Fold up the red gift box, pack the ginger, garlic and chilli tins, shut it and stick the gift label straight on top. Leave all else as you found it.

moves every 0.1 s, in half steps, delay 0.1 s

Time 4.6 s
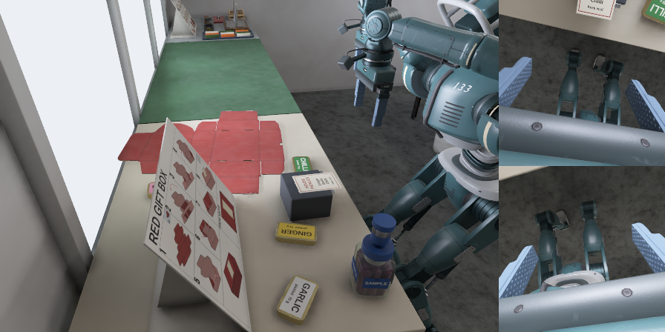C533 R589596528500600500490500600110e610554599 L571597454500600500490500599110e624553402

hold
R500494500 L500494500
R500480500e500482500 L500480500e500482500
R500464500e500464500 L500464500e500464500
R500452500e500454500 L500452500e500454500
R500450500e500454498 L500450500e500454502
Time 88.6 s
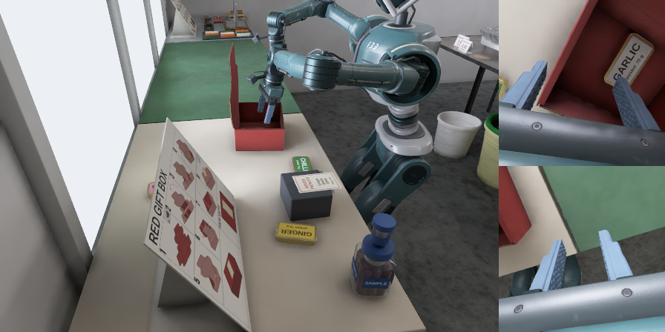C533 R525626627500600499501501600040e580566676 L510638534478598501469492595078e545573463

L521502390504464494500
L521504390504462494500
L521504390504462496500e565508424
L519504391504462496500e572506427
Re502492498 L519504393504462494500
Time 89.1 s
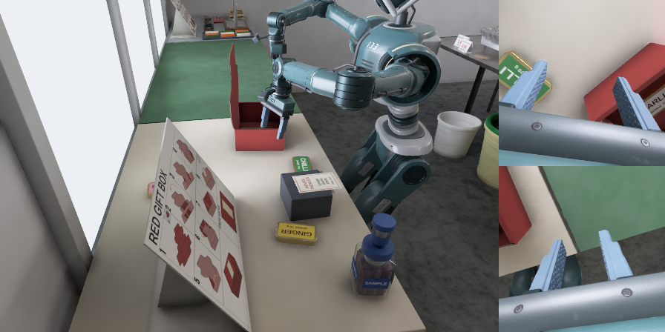C533 R525626627500600499501501600040e580567676 L516639505483599498439491578078e562575441

L520506395504460494500
L520504395504462494500
L520504395504462496500
L520504395502462496500
L520504397502460494500
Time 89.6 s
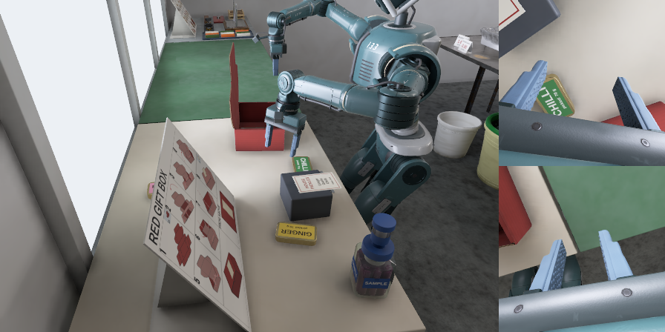C533 R525626627500600499501501600040e580566676 L521640477488599497415492552078e582581428

L518504399504462494500
L518504397504462496500
L520504395504462496500
L520504395504460494500
L520506395504460494500
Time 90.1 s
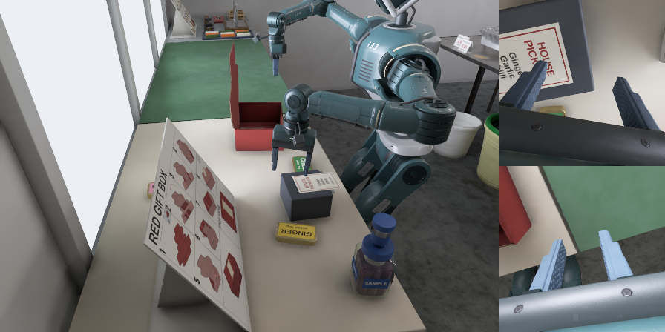C533 R525626627500600499501501600040e580566676 L526641450495600498402495518078e598587422

L519506393504462496500
L521504392504464496500
L521504390504462494500
L518504399502458496500
L510502435500434496500
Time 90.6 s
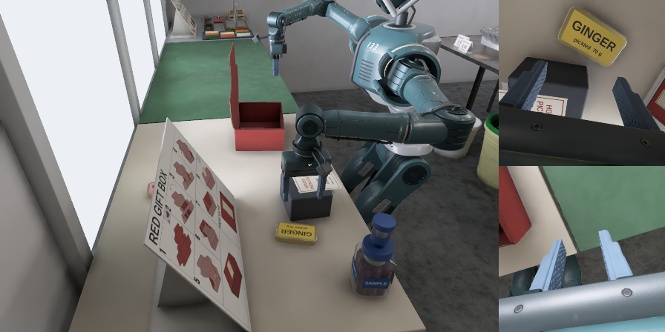C533 R525626627500600499501501600040e580566676 L531642422500600500402500482078e606589421

L505500476500408498500
L500500500500394500500
L500500502498390500500
L498500500498390498500
L498504500500398498500
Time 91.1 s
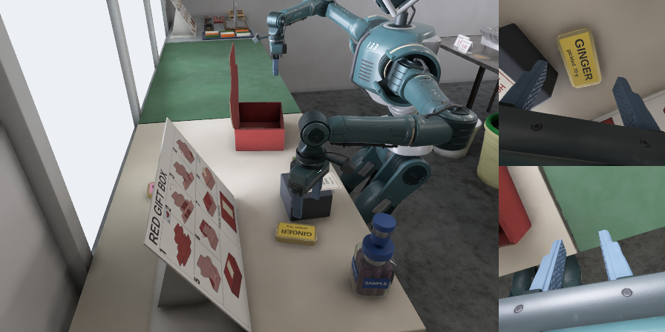C533 R525626627500600499501501600040e580566676 L531642418500600500455500411078e606589421

L500526502500436500500
L500550502500474502500
L500564502
L500560502500500500500
L498536502
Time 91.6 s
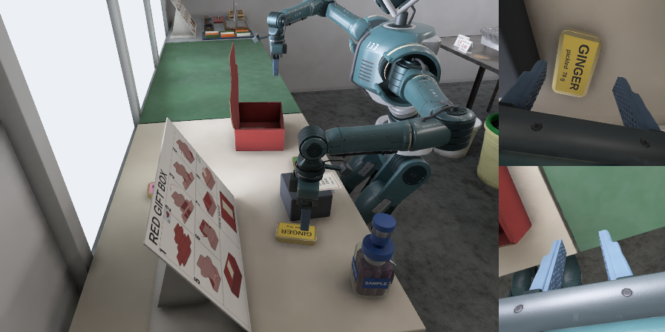C533 R525626627500600499501501600040e580566676 L531654419500600500482500402078e606589421

hold
hold
L500500500
L500504502
L500524506
L499544510
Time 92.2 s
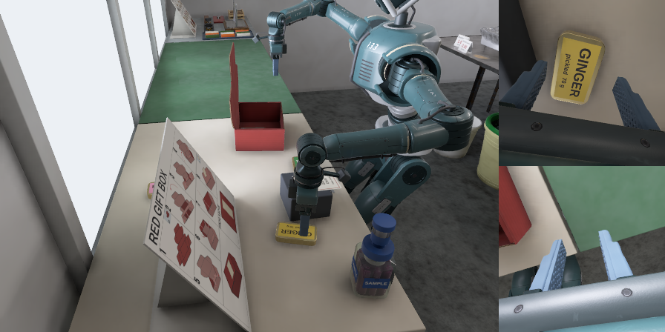C533 R525626627500600499501501600040e580566676 L531657419500600500482500402078e606589421

L499552510
L498548504
L500528500
L500510500
hold
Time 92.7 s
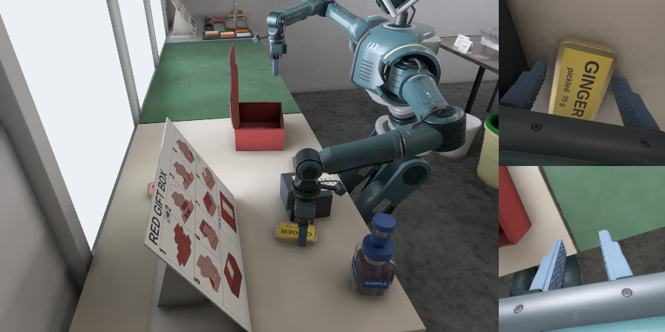C533 R525626627500600499501501600040e580566676 L531667421500600500482500402078e603590422

L500500500500500500469
hold
hold
hold
hold
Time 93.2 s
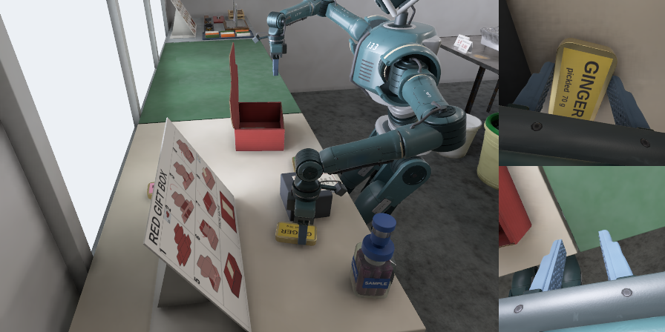C533 R525626627500600499501501600040e580566676 L531667421500600500482500402062e603590422

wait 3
L502454498
L504408496
L507386492
L511390489500498500500
R500500500 L514394499
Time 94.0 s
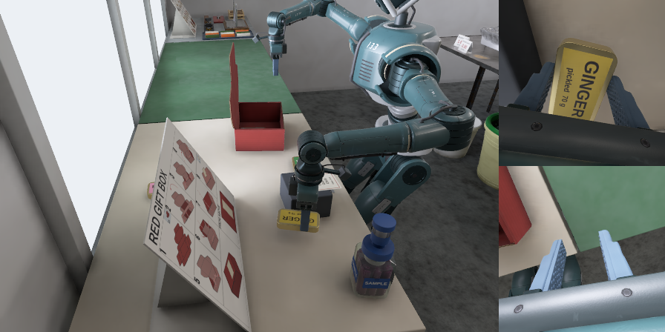C533 R525626627500600499501501600040e580566676 L532649419500600500482500402062e608589421

L513402521500496498500
L508424558
L503452588500498500500
L500474604500498500500
L499484610
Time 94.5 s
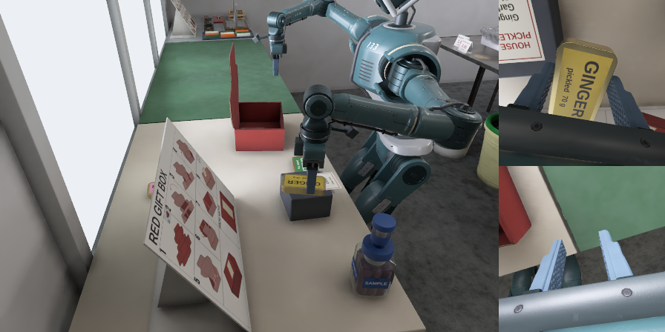C533 R525626627500600499501501600040e580566676 L534629432499600500485499401062e607588421

L497490612502498498500
L497490612500496500500
L497490610
Re500500500 L499488610500498500500e443484512
L499490610502498500500e439480516
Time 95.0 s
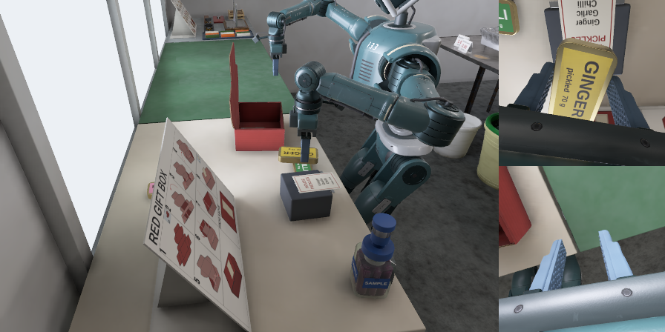C533 R525626627500600499501501600040e580565676 L534626462500600499487499401062e595586423

L497488612502496500500e429476522
L497490612
L497488612500498500500
L497490612500498500500
L497492610
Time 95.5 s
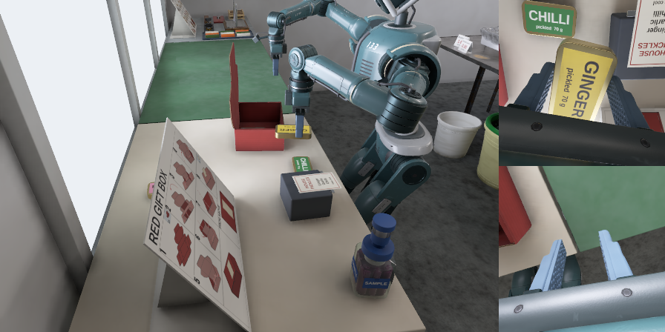C533 R525626627500600500501500600040e580565676 L533623491500600500489500401062e574580432

L493496609500496500500e418474561
L489502609
L485508609502498502500
L481516607502498502500
L476520606
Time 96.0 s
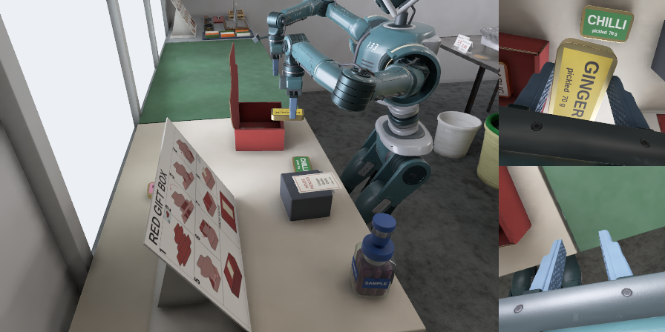C533 R525626627500600499501501600040e580566676 L531624520500600500492500400062e552575451

L474526606500496500500
L472528604
L472530604e456502597
L470528604502498502500
L470528602502496502500
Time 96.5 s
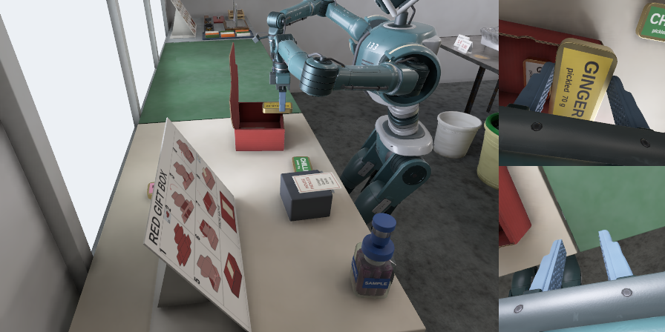C533 R525626627500600500501500600040e580565676 L524631548501600499494500400062e539576477

L470530604
L470528604500498500500
L470528604500498502500
L474526594500498502500
L483516557
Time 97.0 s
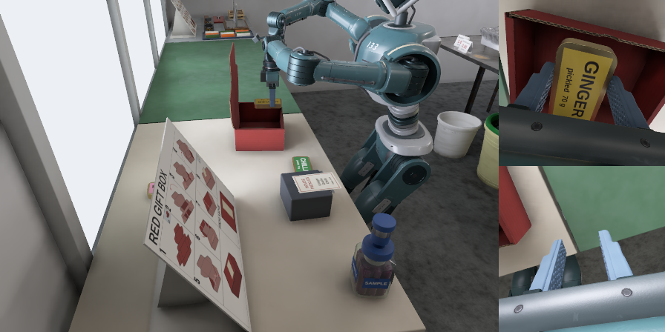C533 R525626627500600499501501600040e580565676 L517639576500600500497500400062e535581505

L491506521
hold
hold
hold
hold
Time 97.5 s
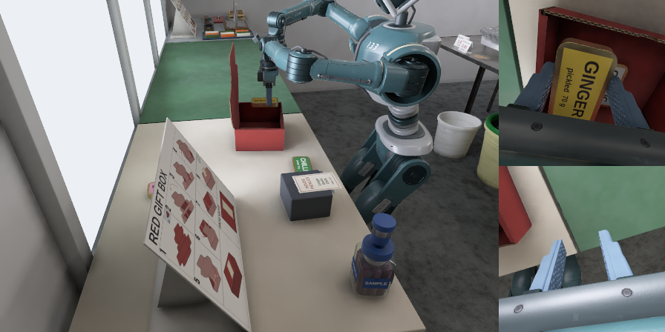C533 R525626627500600499501501600040e580565676 L516640581500600500497500400062e536581508

L500534500
L498568500
L500586500
L498580500
L500568500
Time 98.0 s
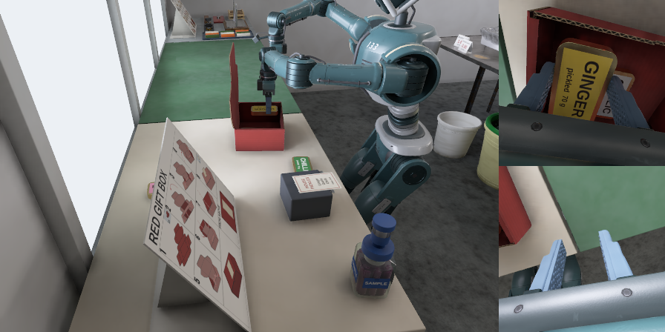C533 R525626627500600499501501600040e580565676 L516654581500600500497500400062e535589509

L500554500
L500542500
L500534500500498500510
L500518500500500500506
L500506500
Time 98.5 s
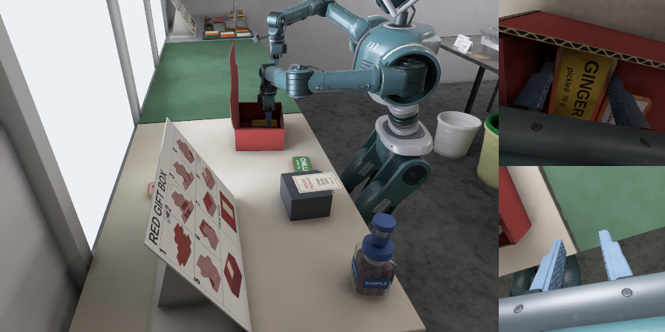C533 R525626627500600499501501600040e580565676 L516666581500600500497500400071e536595510

L500502500500500500500
hold
hold
hold
L502454498
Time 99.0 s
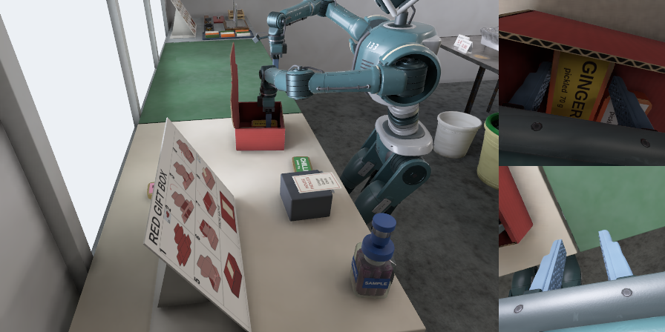C533 R525626627500600499501501600040e580565676 L516667581500600500497500400068e536595510

L504410496
L504386496
L508394494500502500523
L515418475500514500500
L523450454500526500500
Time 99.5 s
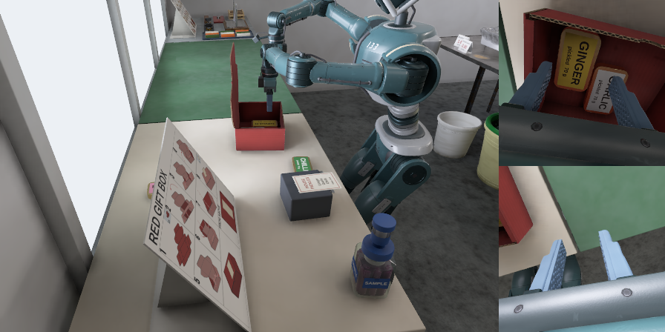C533 R525626627500600499501501600040e580565676 L517642578499600500493500400076e535582505

L528472440500534498500
L530486438500538498500
L530496438500538500500
L528498436500538500500
L528498434498538498500
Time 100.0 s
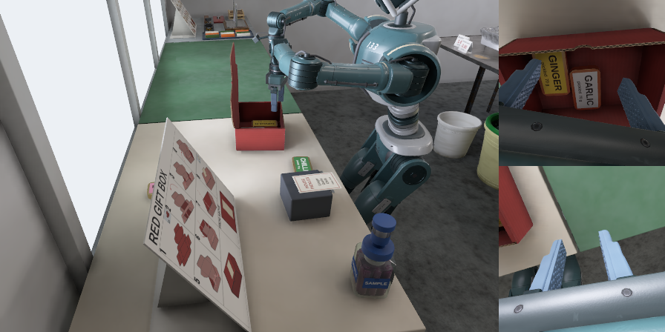C533 R525626627500600499501501600040e580565676 L525638562499600501461500408091e536580487

L528498434498538498500
L526502436500538500500
L524504434500538500500
L522508433498538498500
L520510433498538498500e526502436
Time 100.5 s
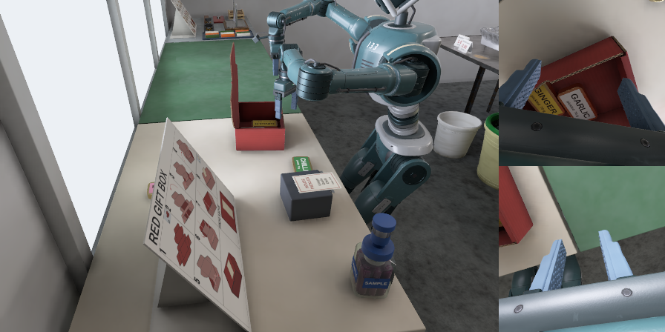C533 R525626627500600499501501600040e580565676 L532639544500600500431500427091e541581469

L518516435500538500500e530504436
L518518435500538500500
L516522435500538498500
L516524435500538498500
L514528437498538500500
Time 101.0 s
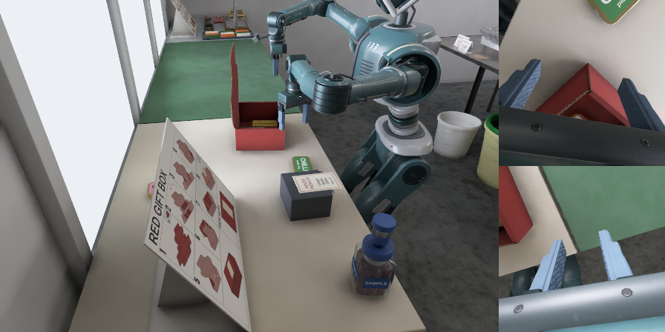C533 R525626627500600499501501600040e580566676 L536644527500600501411500455091e550584453

L514532439498538500500
L512536439500538500500
L510536439500538500500
L512536441500538500500
L513534445498536498500
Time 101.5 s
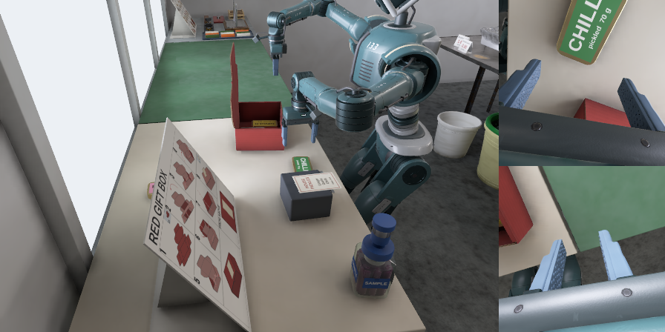C533 R525626627500600499501501600040e580566676 L540653511500600501401500489091e562588440

L508522463498524498500
L501508486
hold
hold
L502524504
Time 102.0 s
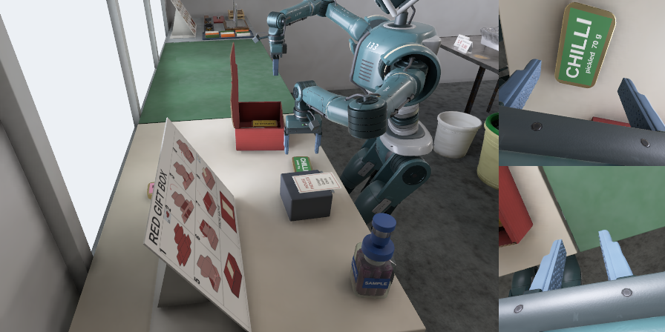C533 R525626627500600499501501600040e580566676 L541656507500600500400500499091e566590437

L504548506e492512504
L504556504500502500500
L500546502
L500528500
hold
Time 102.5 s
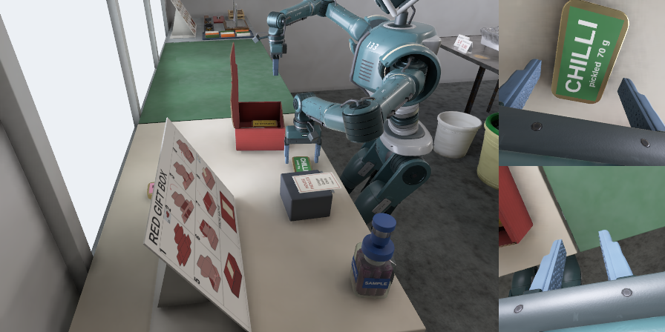C533 R525626627500600499501501600040e580565676 L541667507500600500400500500091e564593438

hold
L500500500500500500460
L500500500500500500460
L500500500500500500461
hold
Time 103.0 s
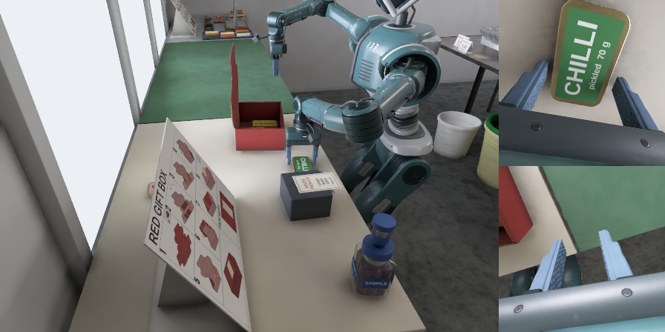C533 R525626627500600499501501600040e580565676 L541667507500600500400500500067e564593438

hold
hold
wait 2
L498456504500504500500
L496416508500510500500
L495414518500522500500
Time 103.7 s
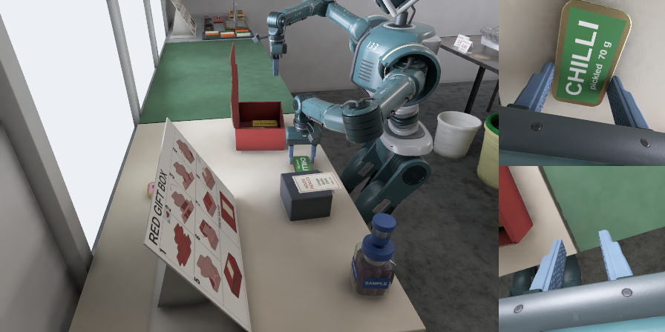C533 R525626627500600499501501600040e580565676 L541661508500600500400500502062e564590438

L493438524500534500500
L490454529500538500500
L488460531500538500500e475474522
L488464531500538500500
L488466531500540500500
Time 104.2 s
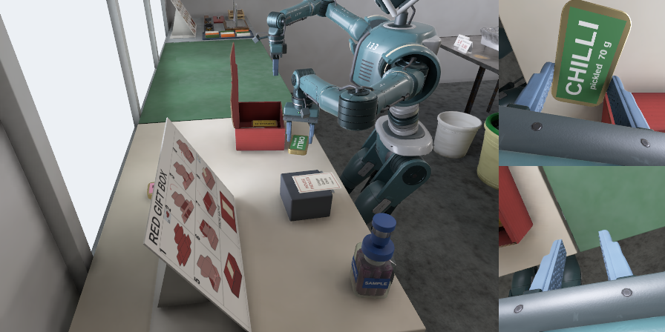C533 R525626627500600499501501600040e581566676 L539646514500600500405500532062e559584443

L486468533500540500500
L486472533500538500500
L482474535500538500500
L480478535500538500500
L476484538500538500500
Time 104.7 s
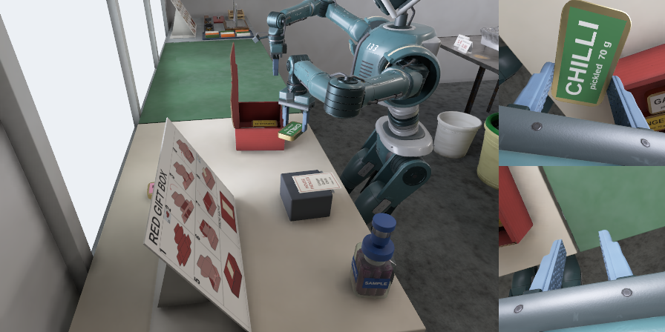C533 R525626627500600499501501600040e581566676 L535639523500600500422500563062e552581451

L476490538500538500500
L474496538500538500500
L472500538500538500500
L472502538500538500500
L472504538500538500500
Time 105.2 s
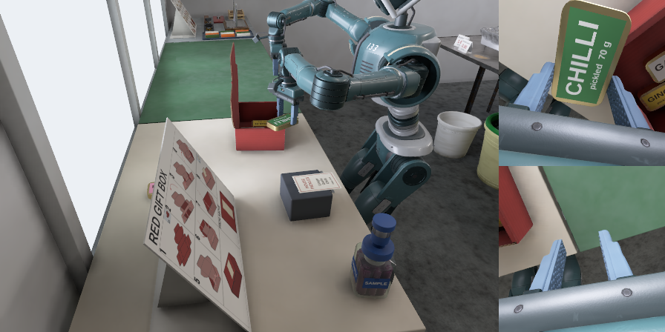C533 R525626627500600499501501600040e581566676 L528637533500600500449500586062e545581461

L472506538500538500500e480496537
L472506536500538500500
L472506538500538500500
L472508538500538500500
L470508538502538500500
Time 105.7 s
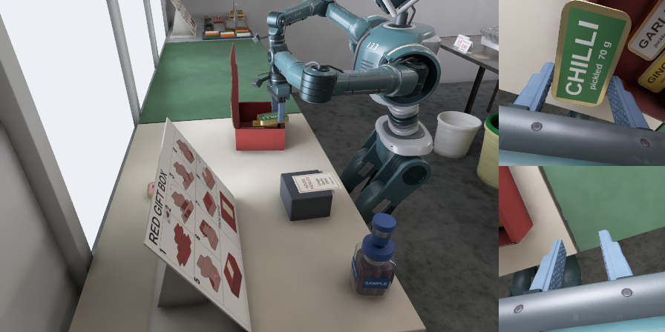C533 R525626627500600499501501600040e580566676 L521639543500600499482501598062e540582472

L474508534502534500500
L483504521500522502500
hold
hold
hold
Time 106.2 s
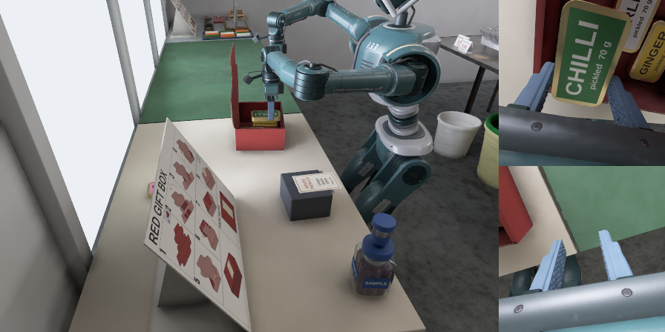C533 R525626627500600499501501600040e580566676 L516640549500600500502500600062e538583477

L500534498
L500568496
L500586496
L500582498
L500568500
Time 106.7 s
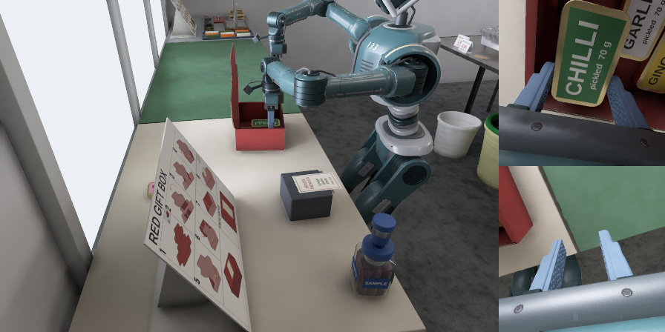C533 R525626627500600499501501600040e580566676 L516654548500600500502500600062e538591477

L500552500
L500542500
L500534500500500500510
L500518500500500500506
L500506500
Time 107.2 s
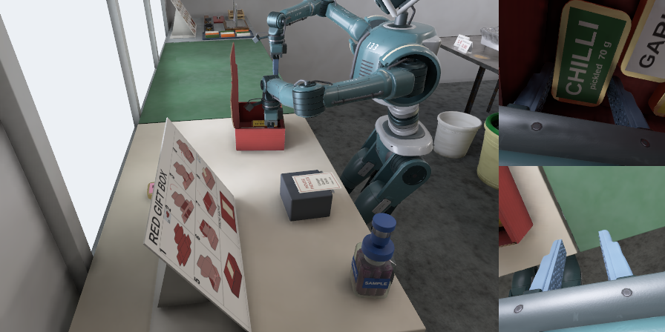C533 R525626627500600499501501600040e580566676 L516666548500600500502500600067e538596478

hold
hold
hold
R492496496500516498520 L502456502
R486492495500532496500 L504410504
R482488493500538494500 L504386504
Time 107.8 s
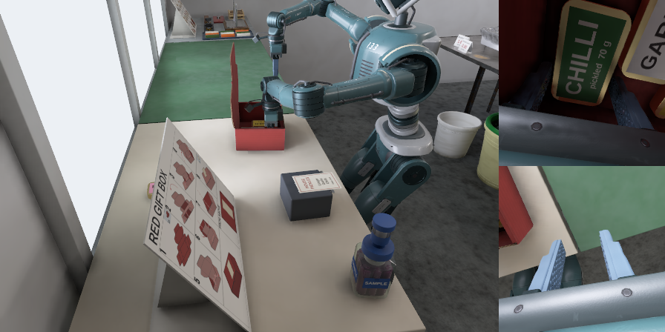C533 R524626626501600499509501600050e579565675 L516661549500600500502500600068e538591477

R484490493498538492500 L506394502500498498492
R483490491498538492500 L504414496500486496500
R484490493498538494500 L499440486502472494500
R484490493500538494500e487488485 L497462480502464494500e507478484
R486492493498538494500e487488485 L497476478502462492500e507484484
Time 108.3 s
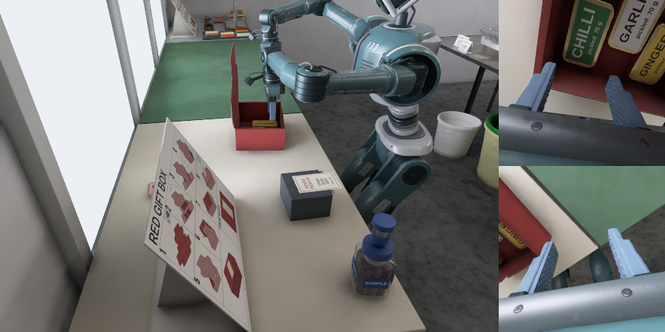C533 R519623625507600496542500591060e574563671 L517638547502600501489499599060e539582474

R486492495498538494500 L495482480502462492500
R486492495498536494500 L495484480502462492500
R486492495500536492500 L497482480500462494500
R486492493500538494500 L497482480500464494500
R488492495498538494500 L495482480502464494500
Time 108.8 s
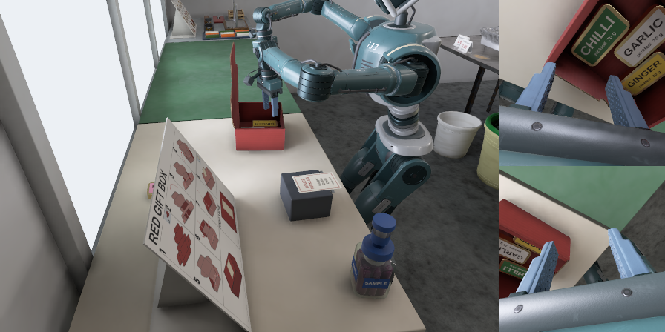C533 R515621623511599492571498571060e571562668 L516633542508600503455501589060e541580470

R488492495498538494500 L495482480502462492500
R488492495498538492500 L495482480502462492500
R488494495498536492500e493492490 L495484480502462494500
R488494495498538494500 L495484480502462494500
R488492495500538494500 L495484480500464492500
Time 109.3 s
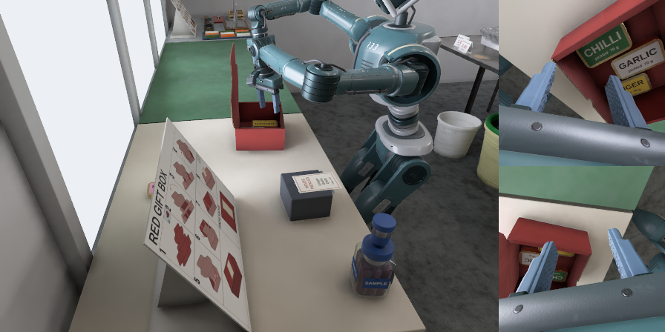C533 R512619622514598485590494543060e570560665 L514629536513599508427503569060e543579465

R488492495500538494500 L493484480500464492500
R488492495498536494500 L491484483502462494500
R488492495498538494500 L491482481502462494500
R488492495498538494500 L491482481502462494500
R488494495498538492500 L489484483502462492500
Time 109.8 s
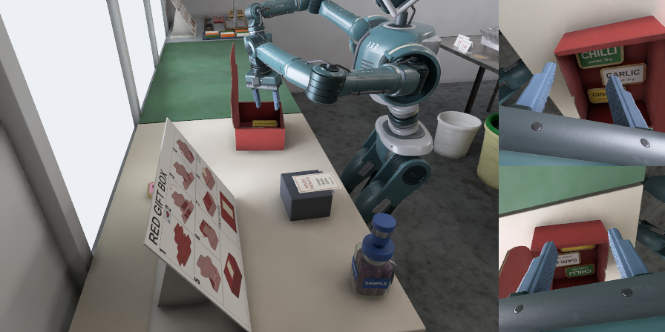C533 R509617620513597479599488509060e568560664 L512624531515598514409508540060e546578461

R488494495498536492500 L487484483502462492500
R486492495500536494500e497490490 L487484483500464492500
R486492495500538494500e500488492 L487484483500464494500e509488487
R486490495498538494500 L487486483502462494500e509490487
R488492495498538494500 L485486483502462494500e509492487
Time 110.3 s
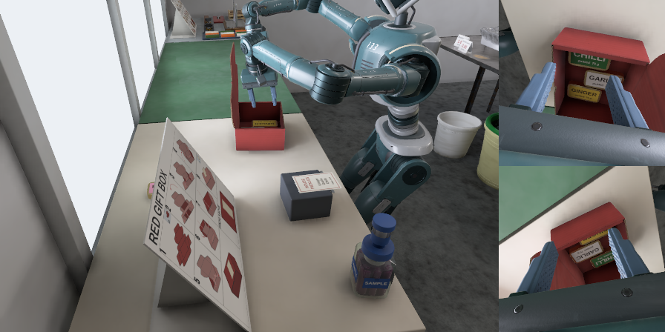C533 R505614619511596474595482475060e568558662 L509620527516597520401515507060e548576457

R486492493498536494500 L483488483502462492500
R486492493500536494500 L481486485502462494500
R484492493498538492500 L481486485500462494500
R482490493498538492500 L481486485500462494500
R478490495498536494500 L481488485502464492500
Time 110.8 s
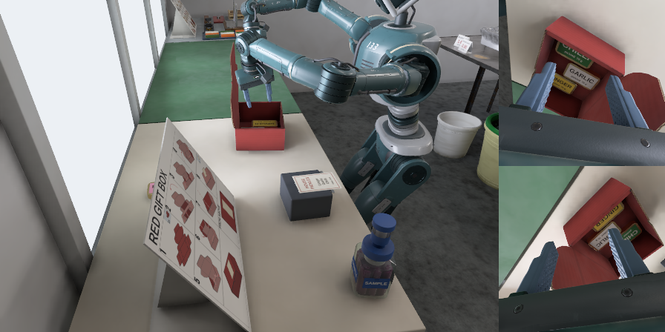C533 R501612617508595469580475445060e567557661 L504616522514596526406521473060e550575455

R472488494500536494500 L479488485502464492500
R451488493500534496500 L479488485502462494500
R435490490498526496500 L479488485502462494500
R433502482498512500500 L475488486502462494500
R440516472500500502500 L467486486500464494500
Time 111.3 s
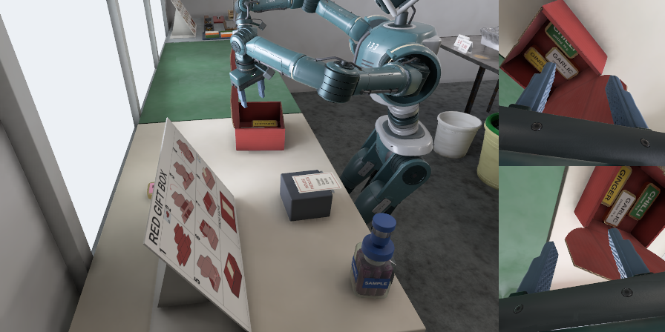C533 R489609615503594466560471426060e559559651 L498613519510594532422527443060e551574454

R463528460500496502500e467518454 L449484485500468494500
R487532455e484506473 L433486490502474496500
R498522470 L432498508502488500500
L442514528500500502500
L467526542500504502500
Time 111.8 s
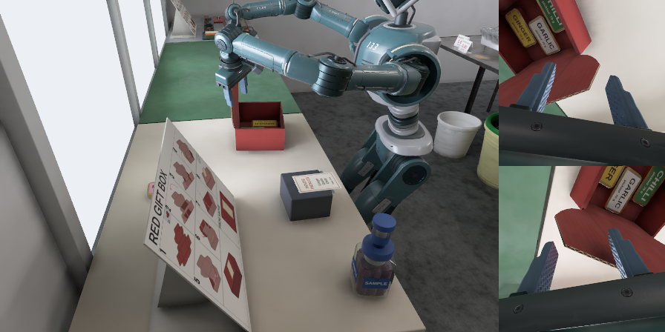C533 R483615607502594466562472426060e554561644 L484611517506594534437530428060e544573464

L489532547
L502522530
hold
hold
hold
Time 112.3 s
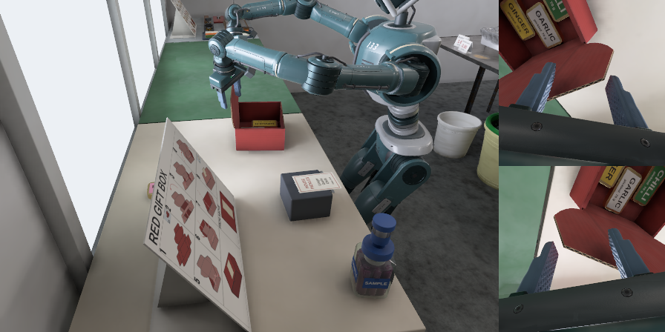C533 R483615607502594466562472426060e554561644 L481616525506594534436530429060e542575468

R500500500500500500486 L500500500500500502486
R500500500500500500472 L500500500500500502472
R502500500 L500500500500500502500
R504500500500502502472 L504500502498498504477
R512500499502510506500 L512500501498490508500
